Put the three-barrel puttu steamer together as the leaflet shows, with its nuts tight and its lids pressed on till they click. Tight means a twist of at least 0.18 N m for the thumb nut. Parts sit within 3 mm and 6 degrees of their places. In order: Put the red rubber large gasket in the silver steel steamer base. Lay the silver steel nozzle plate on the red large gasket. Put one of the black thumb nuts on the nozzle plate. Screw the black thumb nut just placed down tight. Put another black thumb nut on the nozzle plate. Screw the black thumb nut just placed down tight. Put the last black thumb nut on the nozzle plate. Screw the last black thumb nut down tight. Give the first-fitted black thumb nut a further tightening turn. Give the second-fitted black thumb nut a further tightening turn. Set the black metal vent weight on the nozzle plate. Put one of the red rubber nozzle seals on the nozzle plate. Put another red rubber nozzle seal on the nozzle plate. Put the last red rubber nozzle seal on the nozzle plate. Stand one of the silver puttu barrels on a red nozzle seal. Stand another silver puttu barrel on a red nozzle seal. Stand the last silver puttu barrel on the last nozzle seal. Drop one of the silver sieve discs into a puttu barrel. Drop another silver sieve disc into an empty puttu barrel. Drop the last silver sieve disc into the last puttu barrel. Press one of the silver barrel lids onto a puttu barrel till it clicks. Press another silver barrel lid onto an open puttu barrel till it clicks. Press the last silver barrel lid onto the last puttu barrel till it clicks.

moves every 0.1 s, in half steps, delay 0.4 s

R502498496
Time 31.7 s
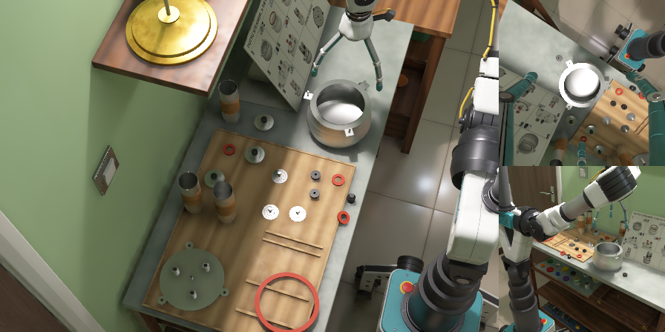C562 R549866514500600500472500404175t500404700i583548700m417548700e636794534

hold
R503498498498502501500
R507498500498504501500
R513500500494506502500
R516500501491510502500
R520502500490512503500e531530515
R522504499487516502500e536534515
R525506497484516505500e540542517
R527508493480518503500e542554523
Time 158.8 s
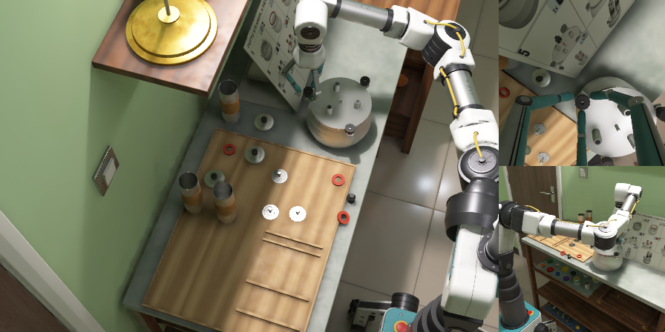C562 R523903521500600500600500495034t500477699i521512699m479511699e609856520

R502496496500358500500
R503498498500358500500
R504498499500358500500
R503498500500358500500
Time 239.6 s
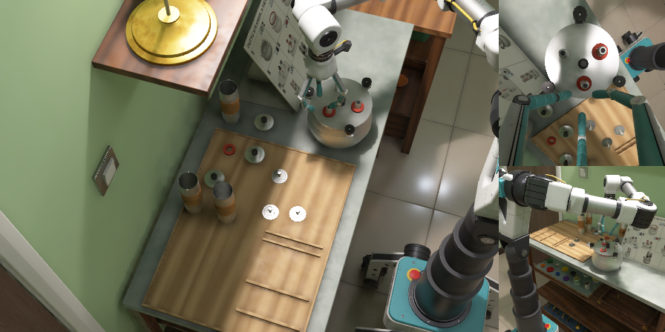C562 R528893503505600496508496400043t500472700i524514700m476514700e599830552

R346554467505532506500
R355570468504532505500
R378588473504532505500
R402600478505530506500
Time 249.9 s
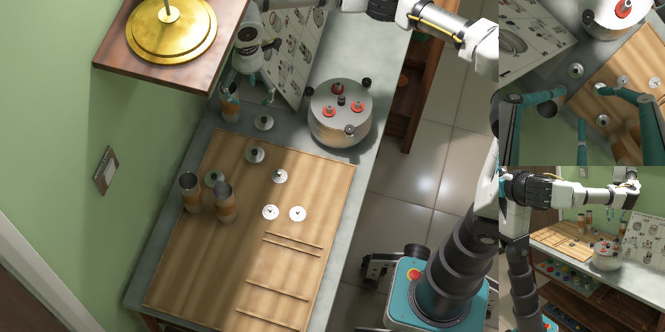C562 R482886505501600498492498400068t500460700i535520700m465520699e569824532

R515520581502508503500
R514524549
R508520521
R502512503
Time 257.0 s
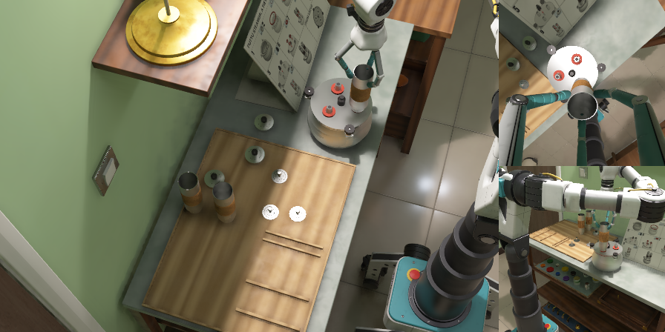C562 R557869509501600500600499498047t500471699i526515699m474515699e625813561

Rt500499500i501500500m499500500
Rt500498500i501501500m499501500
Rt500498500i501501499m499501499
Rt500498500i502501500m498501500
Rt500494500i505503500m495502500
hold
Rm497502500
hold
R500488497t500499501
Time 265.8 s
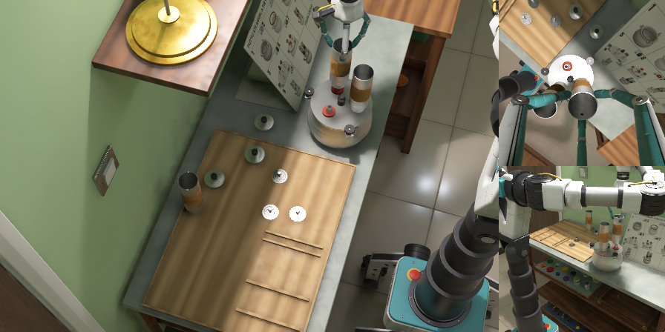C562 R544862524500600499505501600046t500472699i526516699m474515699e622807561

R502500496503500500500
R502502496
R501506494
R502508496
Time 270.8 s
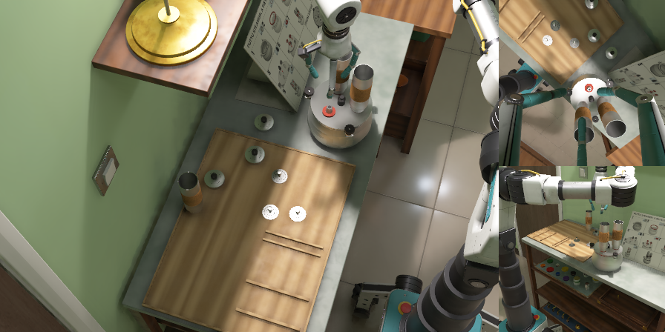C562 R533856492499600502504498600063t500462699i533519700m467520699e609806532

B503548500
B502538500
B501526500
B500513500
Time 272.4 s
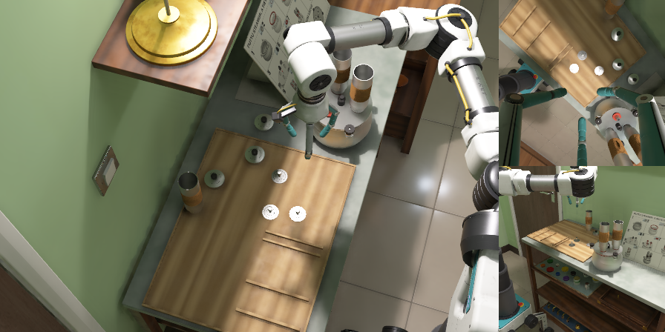C562 R520856453500600501504499600063t500462699i533519700m467520699e597806490

R428524491500574500500t500498500
R399536488500604503500
R378544486500626503500
R371548484500636503500
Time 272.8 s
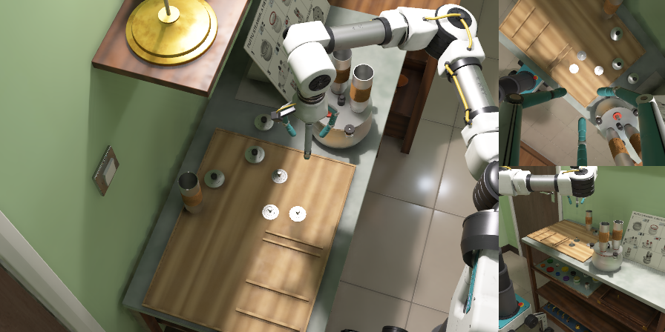C562 R519857453500600501509499600065t500461699i534519700m466520699e597806490

R368548486500640503500e396514457
R368548486501642502500e400512452
R368548486501642502500
R368548486502642503500
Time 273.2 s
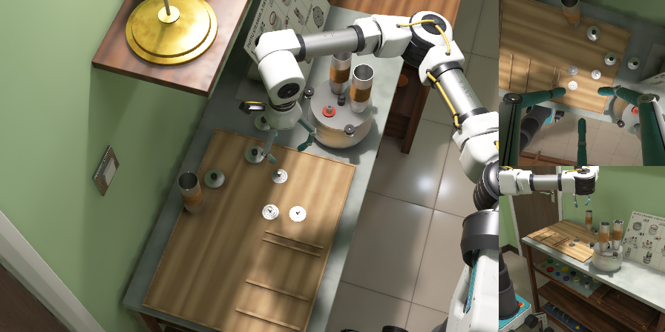C562 R503863452500600501563499578067t500460699i535520700m465521699e584808487

R368548486502640503500
R369550485502640503500
R372554485502640503500
R378556486502636503500
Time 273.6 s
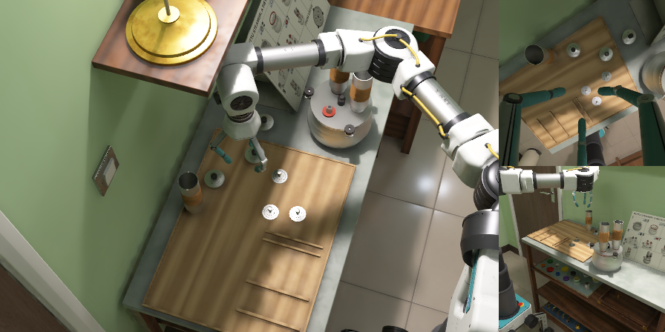C562 R480871450501600500600499508067t500460699i535520700m465521699e565810479

R400554489502618503500
R424546492502592503500
R456534495502562503500
R478522497501538502500
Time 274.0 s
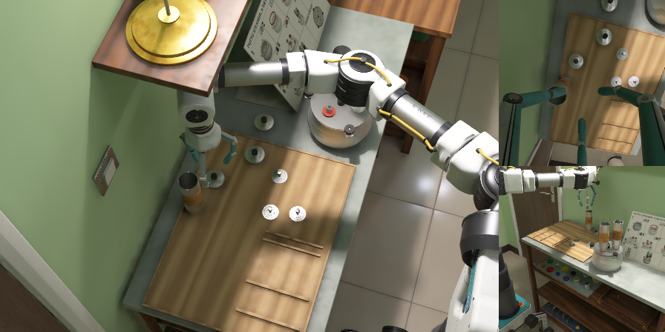C562 R458880448501600500575499434068t500460699i535520700m465521699e547813465

hold
hold
hold
R503498498
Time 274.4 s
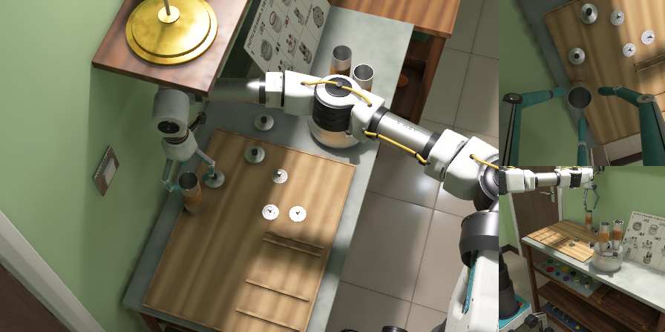C562 R445889447501600500530500405068t500460699i535520700m465521699e534816451

hold
hold
hold
hold
R502496493
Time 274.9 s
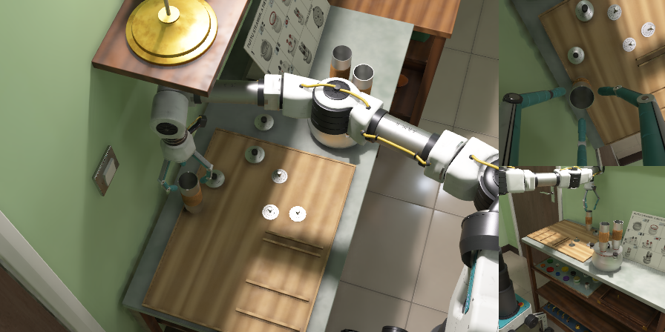C562 R445889448501600500528500404068t500460699i535520700m465521699e534816450

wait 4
R503510498500500503500
R503526498
R504538499
R502540499
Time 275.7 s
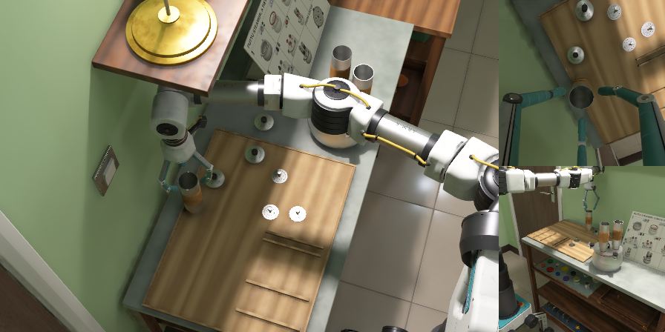C562 R445889447501600500528500404068t500460699i535520700m465521699e534816450

R502532499
R502522496t500502500i498499500m502498500
Rt500508500i493496500m507496500
R503504498t500512500i490494500m510494500
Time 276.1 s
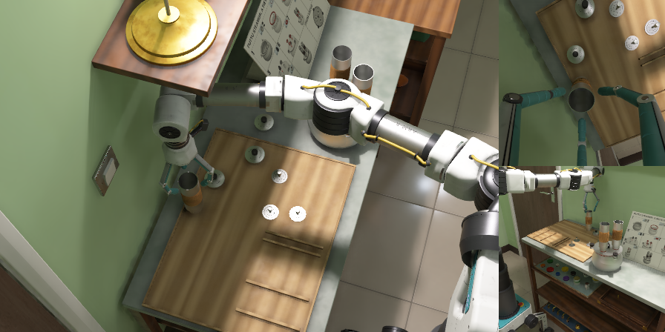C562 R445894447500600500528500404068t500460699i535520700m465521699e535818451

Rt500512500i489494500m510494500
R503500498t500503499i496498499m504498499
Rt500506498i490494497m509495497
R502500496t500512496i483490494m517490495
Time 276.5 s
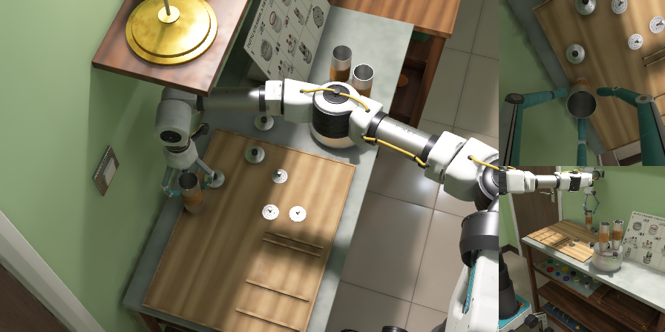C562 R445898447500600500528500404058t500465699i531518700m469518699e535821450

Rt500514496i482489494m517490495
Rt500513497
hold
hold
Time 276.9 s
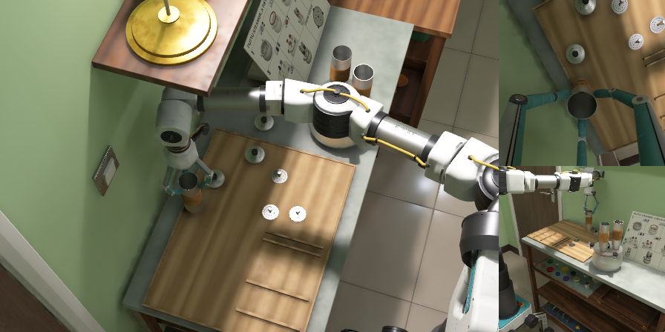C562 R445898447500600500528500404048t500470699i526515699m474515699e535821450

R503482498i483489495
R507464500
R524434512
R549412526
R585406551
R613412568500502500500
R633426583
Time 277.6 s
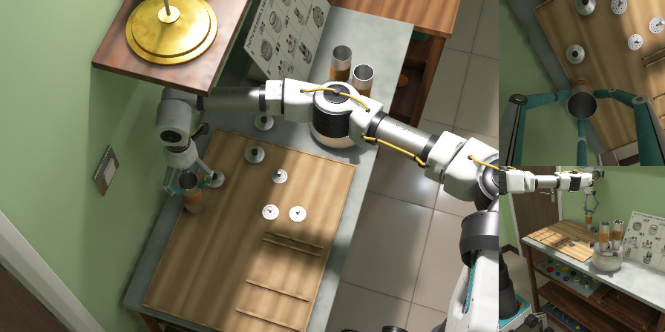C562 R445896448500600500528500404047t500470698i526515699m474515699e536819452

R643438586
R646448586
R647452588
R645454589
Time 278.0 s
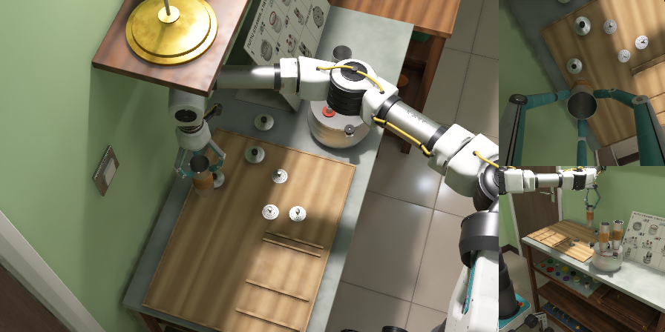C562 R456883454499600500527501404047t500470698i526515699m474515699e546815464

R645454589
R644454587
R646452586
R646454586499502498500
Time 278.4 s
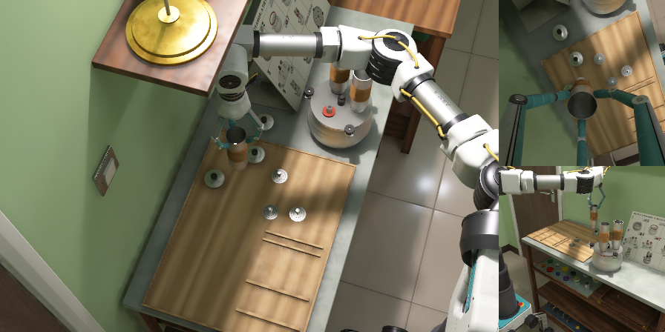C562 R482873471499600500527501404047t500470698i526515699m474515699e574812483

R647456588
R640462585
R631470580
R606484563
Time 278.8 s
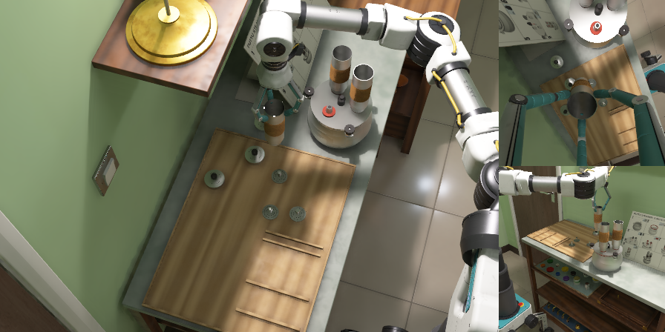C562 R503867484499600500527500404047t500470698i526515699m474515699e592810489

R578494544i484488495m517490495
R545504524502500499500
R523506511
R510506503
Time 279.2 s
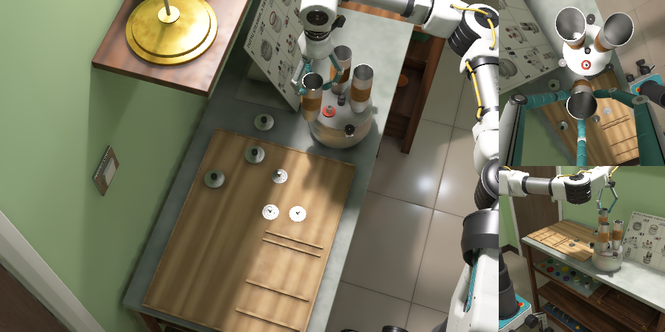C562 R527861499499600500526500403047t500470698i526515699m474515699e614808492

hold
hold
R502496496
hold
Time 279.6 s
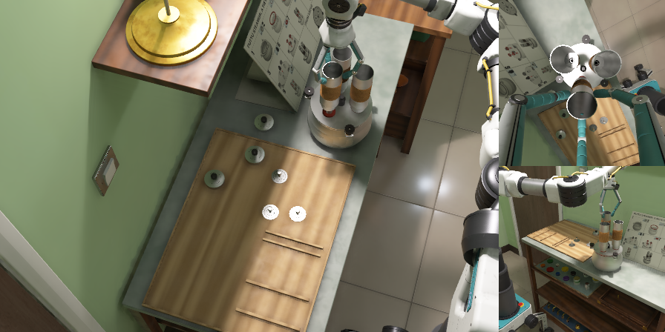C562 R537861505499600500526500403047t500470698i526515699m474515699e624808491

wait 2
R499504496
R499512496
R499520496499500498500
R499522496
R500522497
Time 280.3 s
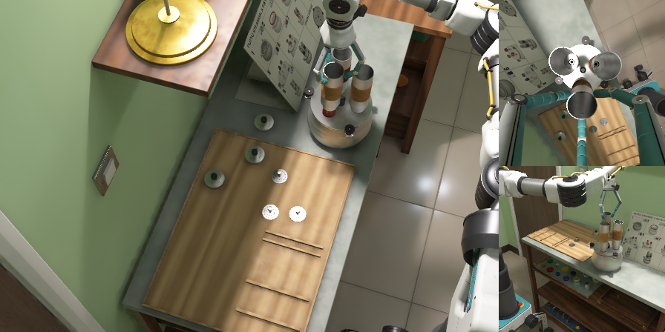C562 R538862505499600500526500403047t500470698i526515699m474515699e624808491

R502522496i483489495m516489495
R503516498
R502510496
R500504497
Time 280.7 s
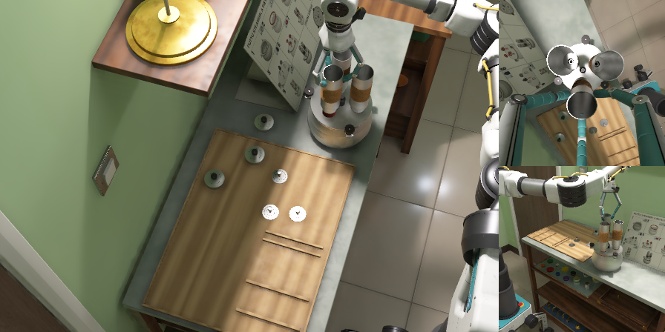C562 R537866505500600499526499403047t500470698i526514699m474515699e624808491

hold
hold
Rt500510498i487491497m512492497
R502496496t500503499i496497499m504497499
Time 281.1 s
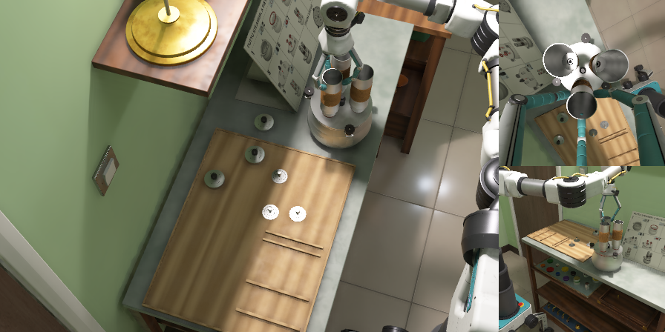C562 R537869505500600499526499403047t500470698i526515699m474515699e624809491

Rt500499500i501500500m499500500
Rt500499500i501501500m499501500
Rt500499500i501501500m498501500
Rt500498500i502501500m498501500
Rt500495500i505503500m495503500
Rt500495500
Rt500496501
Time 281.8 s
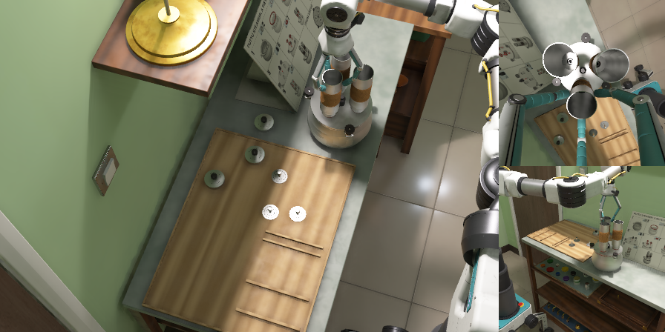C562 R537869505500600499526499403051t500468699i528516699m472516699e624809491

R500494497m498501501
R500488497
R500482497
R502482496
R502486496
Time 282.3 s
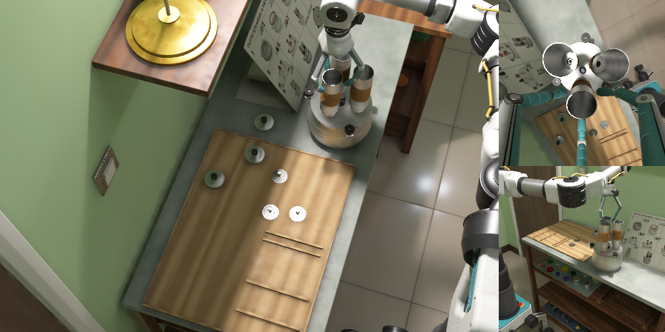C562 R537869505500600499526499403062t500462699i533519699m468518699e624809491

hold
hold
hold
hold
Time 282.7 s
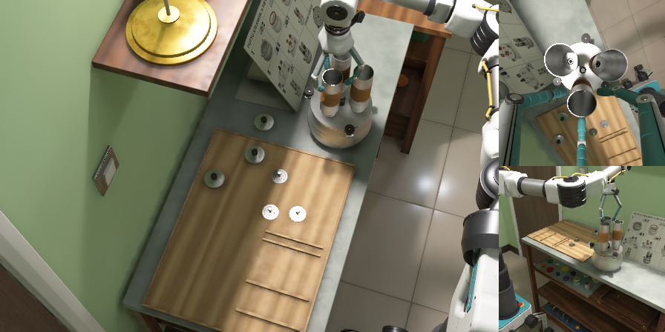C562 R537867505500600499526499403063t500462699i533519699m467519700e624809491

R500486497e502496499
R500470497e502486499
R500454497e499480498
R502454496e500480500
R502468496e502484499
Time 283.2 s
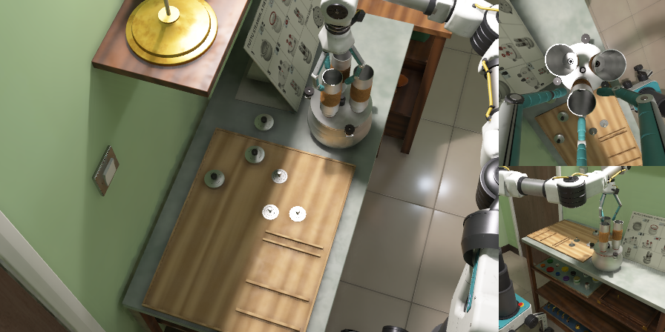C562 R537867505500600499526499403063t500462699i533519699m467519700e624809491

R502478496500500500500e503486500
R502482496e503486500
R502482496e503486500
Re503488500
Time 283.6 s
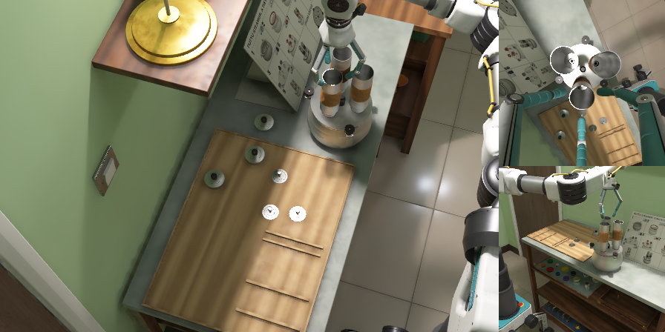C562 R537860505500600500526500403063t500462699i533519699m467519700e624806491

Re504490499
Re504490499
Re504492499
hold
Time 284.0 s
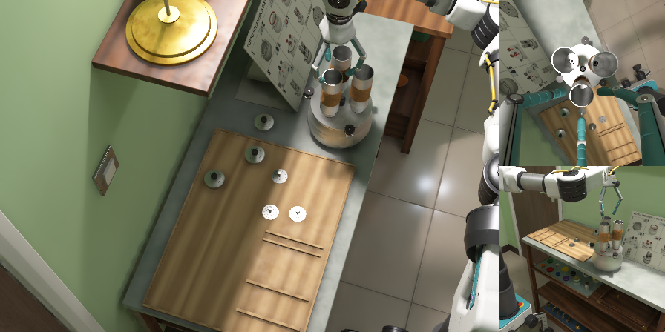C562 R537858505500600499526499403063t500462699i533519699m467519700e624803491

hold
hold
R490498487500508500500t500506500i496498500m505497500
R477498472500516500500t500511500i491495500m510494500
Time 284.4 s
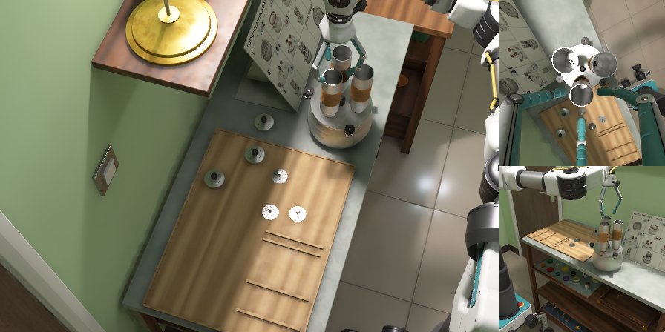C562 R538857505500600499526499403063t500462699i533519699m467519700e624801491

R451508447500532500500t500512500i490494501m511494500
R428520426500546500500t500512500i490494500m511494500
R413544410500560500500t500503499i497499499m504498499
R407566402502568499500t500508498i491495497m510494497
R414592404502574499500t500502500i497498500m502499500
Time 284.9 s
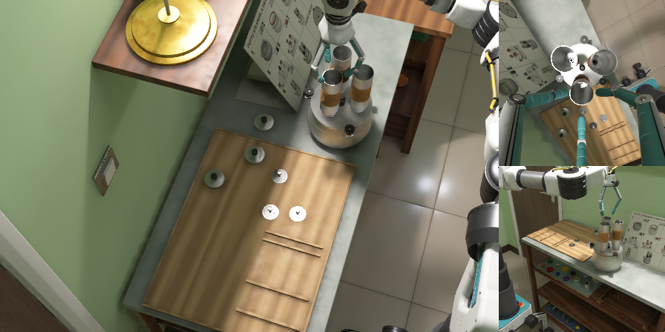C562 R536858504500600499523499403053t500468700i529517699m471516700e623801491

R421610414500576500500t500505500i495497500m506497499
R432626426501576502500t500498502i502501502m497502502
R442636436501576502500t500499501i501501501m498501501
R450644442501576502500e446548485
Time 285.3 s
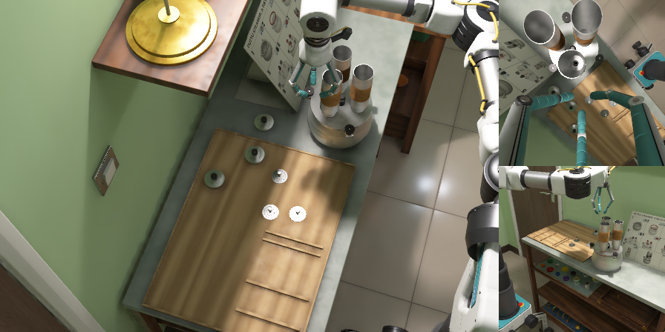C562 R523864491500600500492500400031t500478699i520512698m482510699e611804491

R458646449500576503500e450552482
R467644459500572503500e460550483
R479634471500564503500
R489606481501550502500
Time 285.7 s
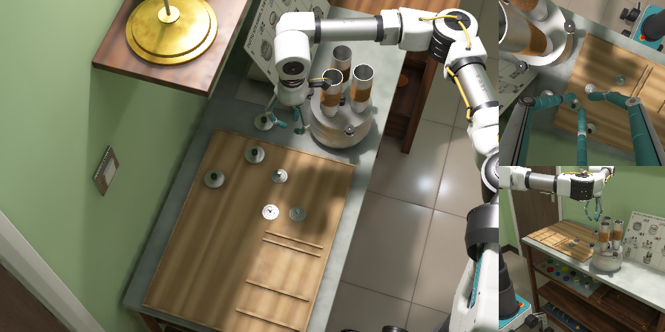C562 R510884479501600500451501413027t500480700i517510699m483510699e598811490

R496576488501536502500
R498546494501524502500
R501526494500514500500
hold
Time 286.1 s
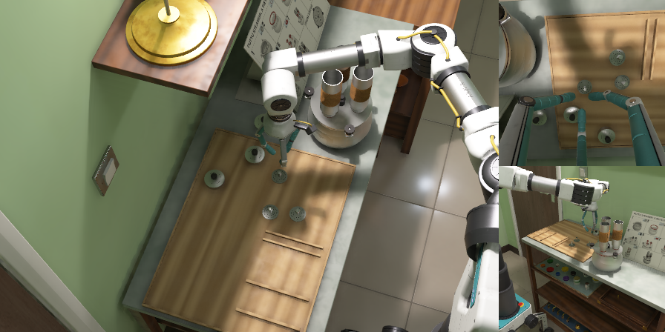C562 R504908472501600500420500440027t500480700i517510699m482510700e590820487

R502502499
hold
hold
hold
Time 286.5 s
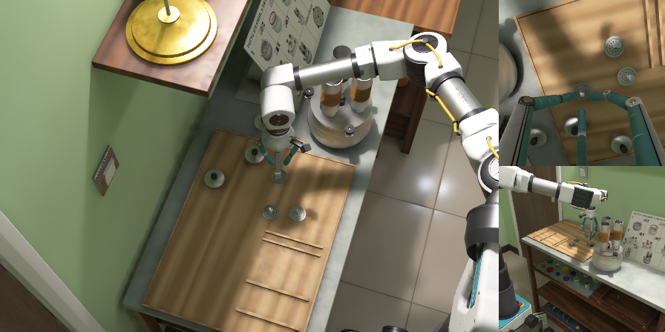C562 R503919470501600500411501455027t500480700i517510699m482510700e588824485

hold
R502510496500500503500
R504522495
R504534495
R502534496
R502528496
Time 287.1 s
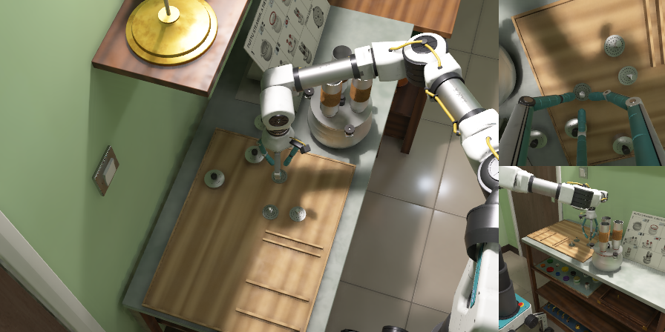C562 R503920471501600500410501456027t500480700i517510699m482510700e587824485

R500518497t500504500i498498500m503498500
R502510496t500506500i496497500m505497500
Rt500506500
R502502496t500506500i496498500m505497500
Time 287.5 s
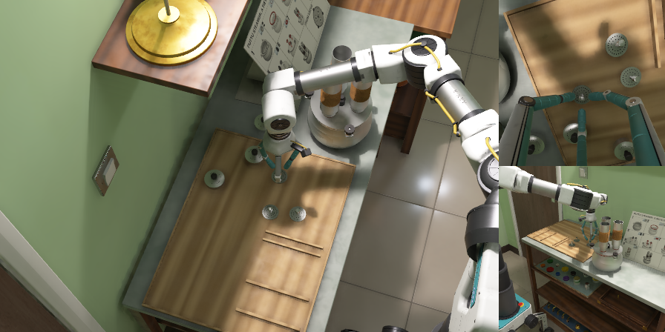C562 R503925470500600500410500456027t500480700i517510699m482510700e588826485

Rt500506500i496498500m505497500
Rt500506500i496498500m505497500
Rt500506500i496498500m505497500
Rt500502499i499499499m502499499
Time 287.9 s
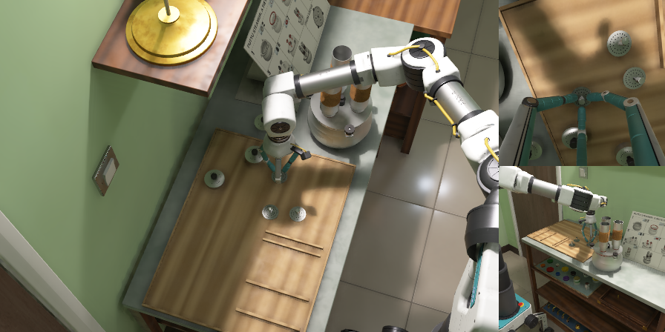C562 R503928470500600500410500456018t500485700i514508699m487508700e587827484

Rt500506497i493496497m507496496
Rt500510496i488493495m512493494
Rt500512495i485492494m515491493
R502488499t500511496m514492494
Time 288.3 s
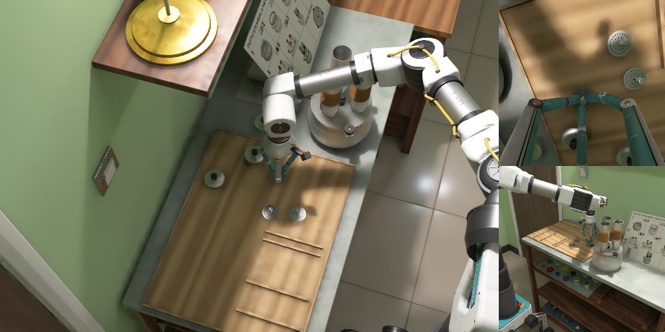C562 R503928470500600500410500456008t500491701i511506700m491505701e587827484

R502474499
R504444505i486491494
R509410516500502500500
R516380535500504500500
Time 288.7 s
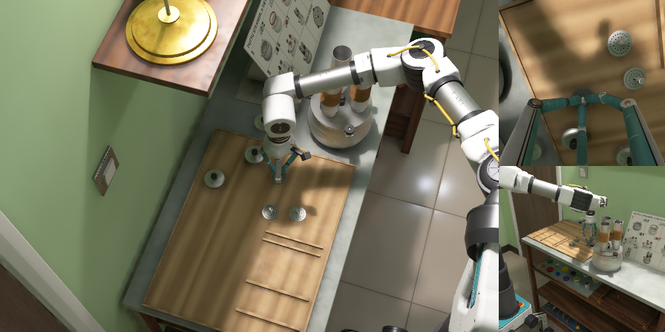C562 R503928470500600500410500456006t500493699i510506699m492505699e587828484

R524360557500506500500
R532352573
R536350585500506500500t500506498i489494496m510494496
R538352591
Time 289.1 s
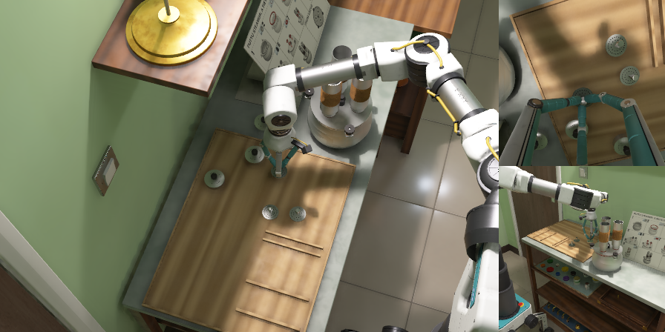C562 R504919472499600500410499456006t500493699i510506699m492505699e589825485

R540354595502506499500t500507498m511494496
R541354596t500507498m510495496
R541356596502506499500
R547358597
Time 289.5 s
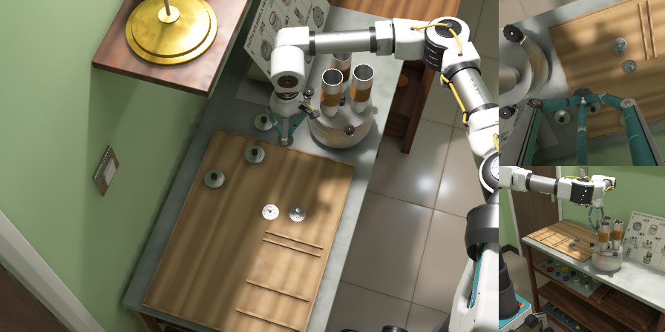C562 R509895484499600500409499459006t500493699i510506699m492505699e597816489

R551360596500504500500m511494496e519456506
R567370594502504499500
R588382592502506499500
R610422578502506499500
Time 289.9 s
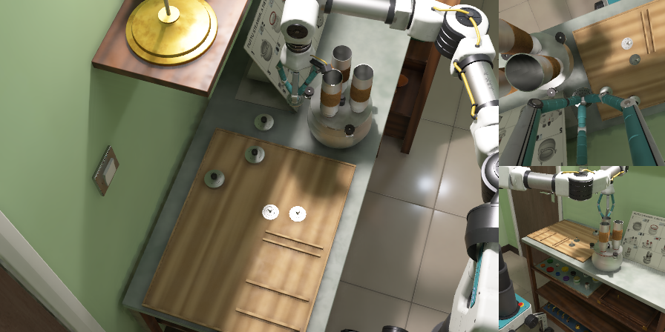C562 R515871501499600500408499462007t500493699i510506699m491505699e604808491

R623474558
R610522538502504499500
R574548520
R539548506i488495495
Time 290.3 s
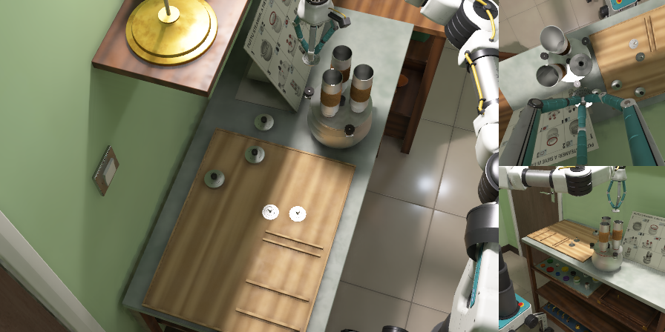C562 R527850517499600500407499464007t500493699i510506699m491505699e609801491

R513536498499502498500
R503520498
R502508496i489495496m511495496
hold
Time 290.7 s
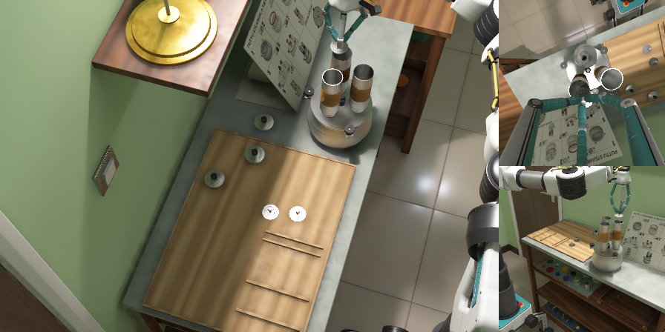C562 R543853524499600501406499466007t500493699i510506699m491505699e624800491

hold
hold
hold
hold
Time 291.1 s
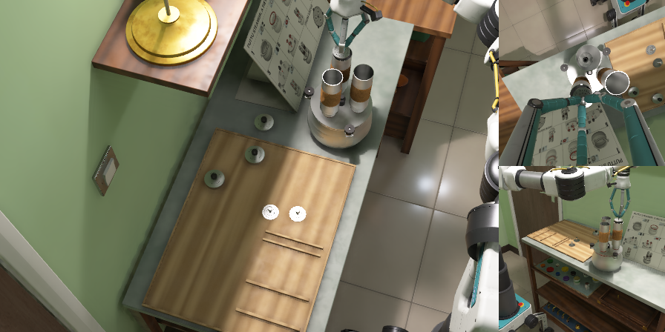C562 R544857524500600500406500467007t500493699i510506699m491505699e626801491

hold
R500496497
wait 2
R503494498
R506494501499500498500
R506498501
R504504499
R503516498
R502526496
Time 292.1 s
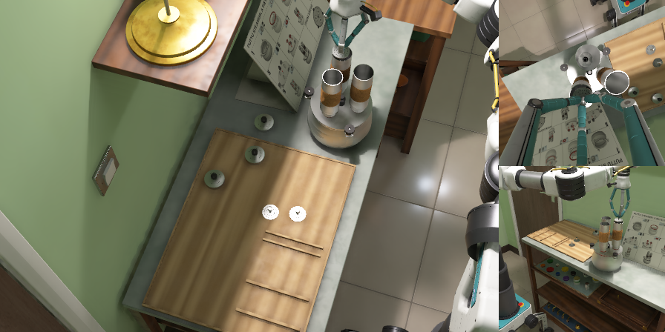C562 R544857524500600500406500467007t500493699i510506699m491505699e626801491

R502534496
R502536496
R502530496
R502520496
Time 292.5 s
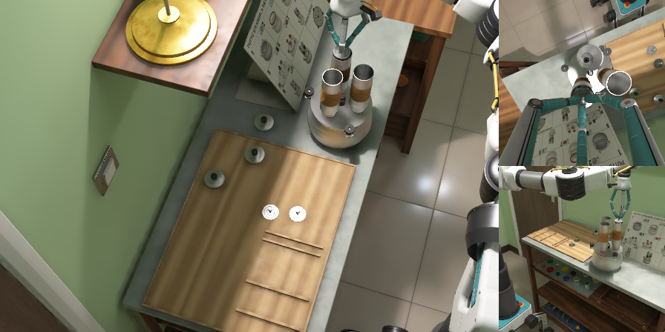C562 R545859525501600499406500467007t500493699i510506699m491505699e626801491

R502510496
hold
hold
hold
